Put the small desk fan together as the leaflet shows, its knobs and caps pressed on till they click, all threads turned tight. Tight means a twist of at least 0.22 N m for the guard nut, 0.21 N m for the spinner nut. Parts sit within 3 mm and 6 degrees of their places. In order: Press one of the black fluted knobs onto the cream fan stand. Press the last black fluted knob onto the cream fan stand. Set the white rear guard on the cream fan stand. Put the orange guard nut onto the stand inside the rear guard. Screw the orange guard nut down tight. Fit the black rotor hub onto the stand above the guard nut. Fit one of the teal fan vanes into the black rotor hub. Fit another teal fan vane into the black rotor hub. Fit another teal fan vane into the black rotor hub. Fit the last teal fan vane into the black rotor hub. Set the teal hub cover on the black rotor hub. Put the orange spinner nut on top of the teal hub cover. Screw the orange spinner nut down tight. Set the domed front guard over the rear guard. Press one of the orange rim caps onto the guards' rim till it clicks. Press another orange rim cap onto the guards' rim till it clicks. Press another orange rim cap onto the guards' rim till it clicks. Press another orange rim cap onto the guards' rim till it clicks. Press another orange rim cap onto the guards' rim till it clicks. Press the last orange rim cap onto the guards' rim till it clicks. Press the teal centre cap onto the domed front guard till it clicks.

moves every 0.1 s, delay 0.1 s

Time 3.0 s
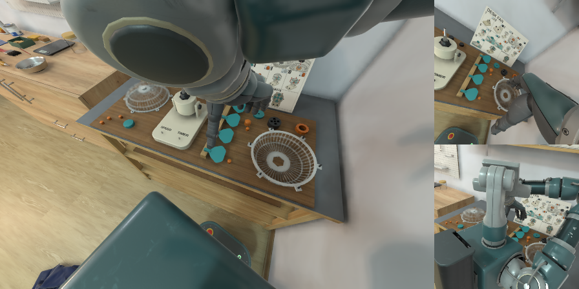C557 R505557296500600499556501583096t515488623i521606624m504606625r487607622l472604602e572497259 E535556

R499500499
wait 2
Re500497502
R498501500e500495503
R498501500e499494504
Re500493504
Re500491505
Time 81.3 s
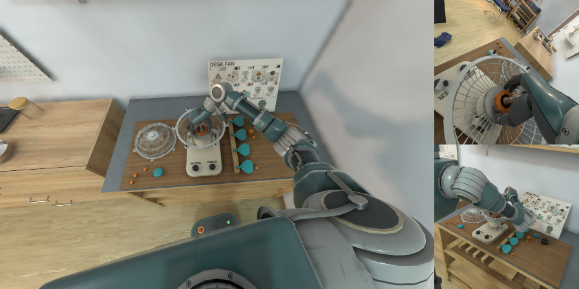C562 R479647349500600500409501458061t516509624i524585626m506585626r490540566l478539559e557604309 E486560

R499499498499449500500
R500498498499449499500t499500500
R500498497500449499500e458474518
R500498498500452499500e464468517
R501498499500470499500
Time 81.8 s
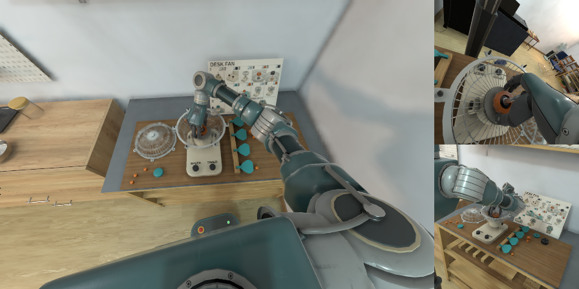C562 R480647348499600500481500402061t515509624i524585626m506585626r490540566l478539559e537591319 E486560

R501498500500489499500
hold
hold
R498499498t500502500i500498500m500497500e498495502
R498498498t500505500i500496500m500495500e499493503
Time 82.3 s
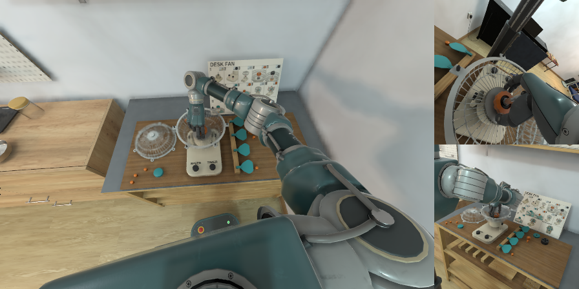C562 R480647349500600500499500400061t515509624i524585626m506585626r490540566l478539559e535588320 E486560

Rm500495500e500494503
Rt500504500i500496500m500495500
R500500499t500499500i500495500m500494500
Ri500495500m500494500
Ri500495500m500494500
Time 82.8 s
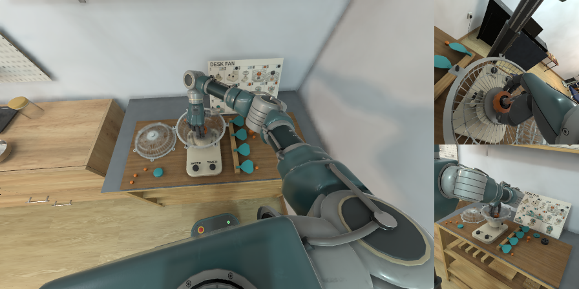C562 R480646349500600500499500400050t515512625i524578626m506577626r490540566l478539559e536587320 E486560

R499500498500504500500i500494500m500499500
R499501499500522500500t500502500i500498500m500498499
R499501499501541501500t501508499i500496499m500496498r500500499l501500499e534510496
R499501499501551501500t501514499i499494499m500492498r500500497l501500497
R499500499501553501500t501517498i499492498m500490497e547520484
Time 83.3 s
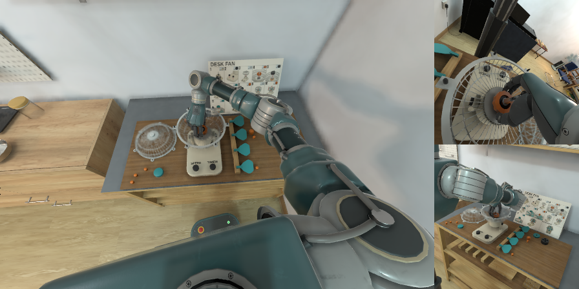C562 R480647349500600501460501408048t515513624i524575626m506576626r490540566l479539559e549591318 E486560

R499500499500554501500t501515498r500500497
R499500500500554501500t502516498i499491498m499489497r500500497l501501497
R500500500501553500500
R500500500501553500500r500500497
R500500499501551501500r500500497l500500498e526514478
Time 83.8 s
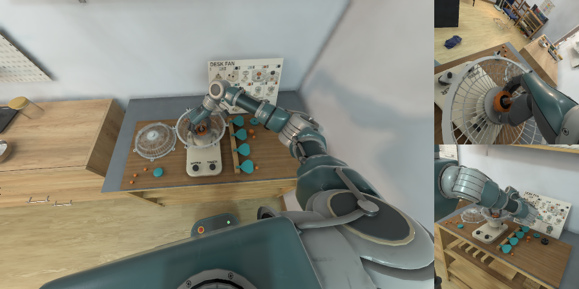C561 R479646349501600500400501492046t515514624i523574625m506576625r490540561l479540554e570598308 E486560

R500501499501549501500e515519477
R500501499501549500500
R500500499501550500500r500501498l500501498
R500500498501552500500
R500501498502553500500
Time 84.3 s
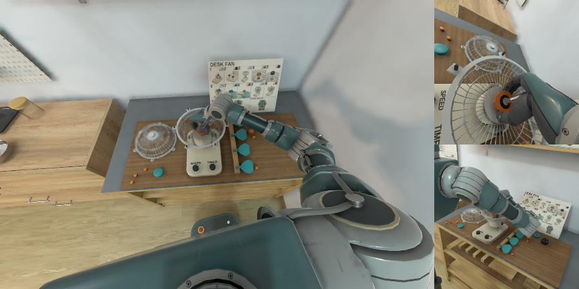C562 R479647350500600499426501568046t515514624i523574625m506576625r490540558l479540552e571609299 E486560

R500500498502553499500t501516498r499501499l500501499
R500500498501553499500
R500500498501554500500
R500500497501553500500r500502499
R500499497501538499500
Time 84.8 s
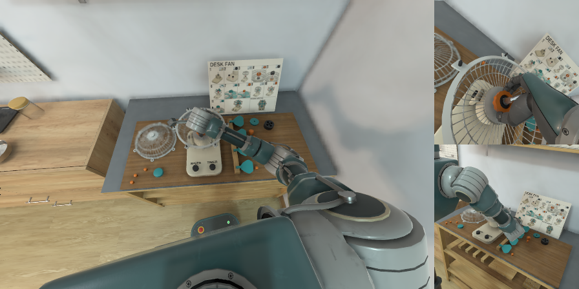C561 R480647350499600499515501599046t515514624i523574625m506576625r490541556l478542551e548621293 E486560

R500499497501517498500
hold
hold
R499499497t500514498i499492499m500490498
Rt500506499i500496499m500495499
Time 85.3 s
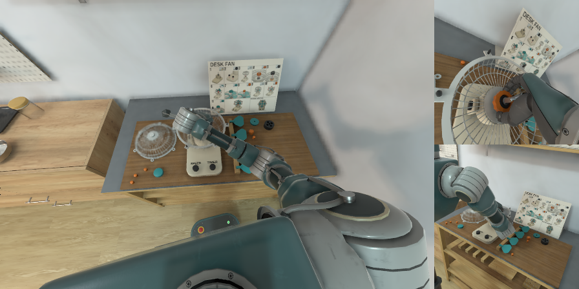C562 R480647350500600500539500592046t515515624i524575625m506577626r490543556l478542551e544622293 E486560

Rt500499500i500500499m499500500
R499500497500497500500i500501500m500501500
R499500498500479500500t500498500i500501500m500501499e523495504
R499500498500459499500t500497500i500501500m500501499
R499500498499450499500t500496500i500502500m500503500
R498500498499449500500t500495500i500508500m500507500r500498504l500499504
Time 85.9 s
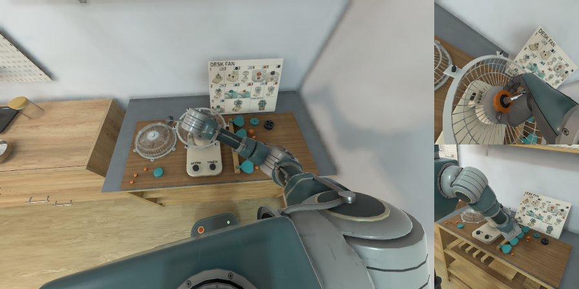C561 R480647350501600500491500600053t515511624i524579625m506579625r490543556l478542551e557619295 E486560

R498499499499448501500t500497500r500499504l500499503
R499499499499448501500t500499500i500505500r500498507l501498506e538472512
R499499499499449501500l500499503
R500499499499451501500i500499500r500500504
R499499499500451501500r500500502l500500502
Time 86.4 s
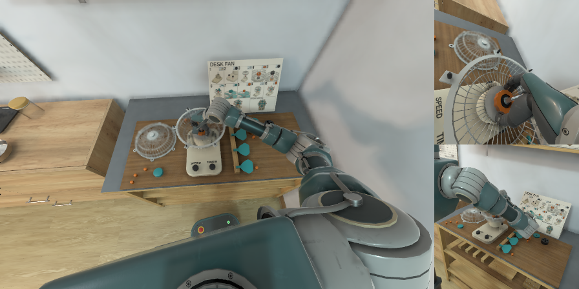C561 R479647349501600500414501551062t515509624i524585625m506585625r490540563l478540556e573605301 E486560

R499499499500451501500r500500502
R500499499499450500500r500500502
R500499498499449500500r500500502l500500502
R499498498499448500500
R499498498499448500500
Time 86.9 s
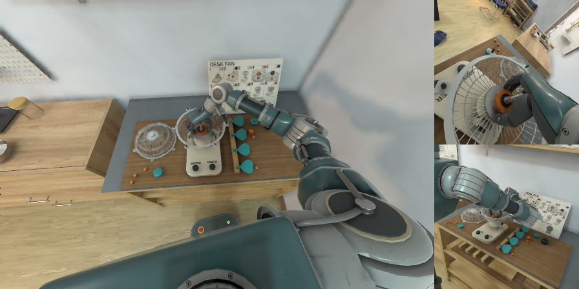C562 R479647349501600501408501462061t515509624i524585625m506585625r490541566l478539559e564598311 E486560

R499498498499448500500l501500500
R499499497499448499500
R500499497499448499500
R500498498499449499500
R500498499499465499500
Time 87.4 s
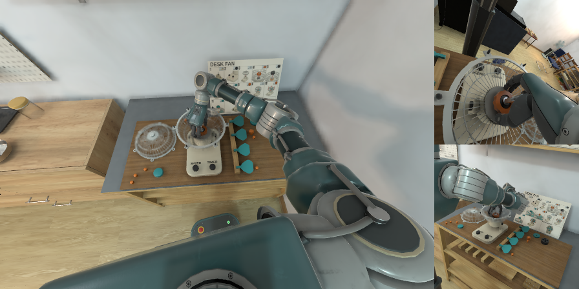C562 R480647348499600500478500403061t515509624i524585625m506585625r490541566l479540559e541590319 E486560

R500498498500485498500
hold
hold
R499499499t500502500i500498500m500498500
R498499499500500500500t500506500i500495500m500495500
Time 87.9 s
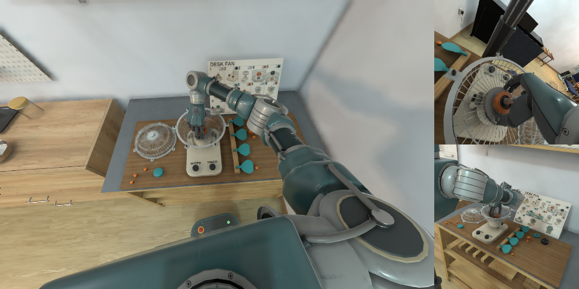C562 R480647349500600500491500400061t515509624i524584625m506585625r490541566l479540559e537589320 E486560

Ri500495500
Rt500505500i500495500m500495500
Rt500499500i500495500m500495500
Ri500495500m501495500
R500500498i500495500m501495500
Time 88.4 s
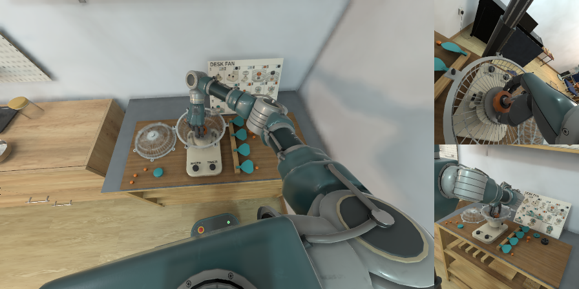C562 R480647349500600500491500400050t515512624i524577625m506577625r490541566l479540559e537589320 E486560

R500500498500504500500i500499500m500495500
R499501499500521500500t500502500m500499500
R499501499501539500500t500508500i499497500m500497499r500500499e532511494
R499501499501548500500t500514499i499493499m500495498r500500497l500500497
R499500499501550501500t501516498i499491499m499492498
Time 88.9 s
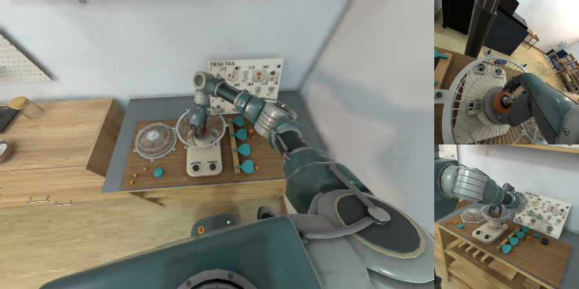C562 R480647348501600500446501416047t515514624i524576626m507575625r490541565l479539559e549593317 E486560

R499500500501551501500r500500497
R499500500501551501500t502516498i499490499m500490498r500500497l501501498e543511481
R499500500501551501500i499489498r500500497l501501498
R499500500501550501500r500500497l501501498
R500500500501549500500r500500497l500500498
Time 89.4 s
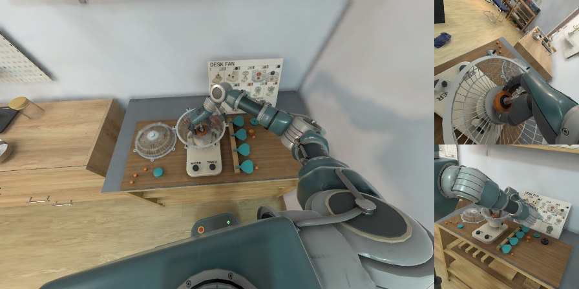C561 R479647349500600500400500494045t515515624i524575626m507575626r490540561l479541555e570600308 E486560

R499501499501549500500e514518480
R500501499501549500500i498490498r500501497l500500498e503526478
R500500499501550500500
R500501499502550499500
R500501499502551499500t502516498r499501499l500501499
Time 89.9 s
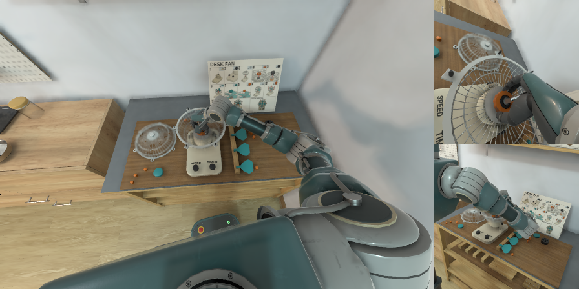C561 R479647350500600500441500581045t515515624i524575625m507575626r490541557l479541552e570611298 E486560

R500500499501551500500
R501500499501551500500
R500500498501551499500r500501499
R500500498501549498500
R500500497501532498500
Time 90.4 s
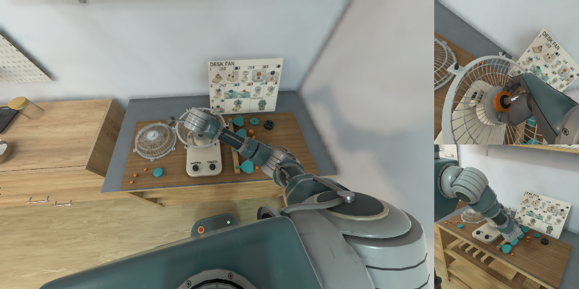C561 R480647350499600499520501598045t516514625i524575625m507575626r490542556l478542551e549622293 E486560

R500499497501513499500
hold
hold
R499499497t500513498i499492499m499493498
Rt500505500i500497500m500497500
Rt500499500i500501500m500501500
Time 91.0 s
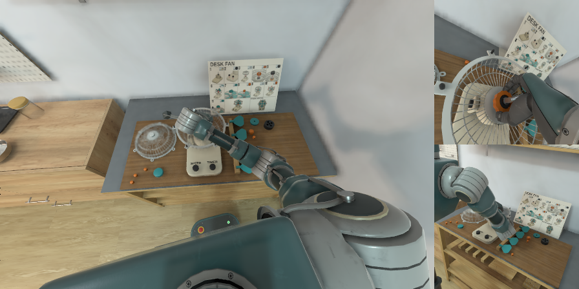C562 R480647350499600500532500595046t516515624i524576626m506575626r490543556l478542551e545623292 E486560

R499499497500496499500t500498500i500501500
R499500498500479499500t500498500i500501500m500501500e522494504
R499500498500460499500t500497500i500501500m500502500
R499500498499451499500t500495500i500505500m500505500r500500501l500500501
R499500498499450500500t499494500i499507500m500510499r500500503
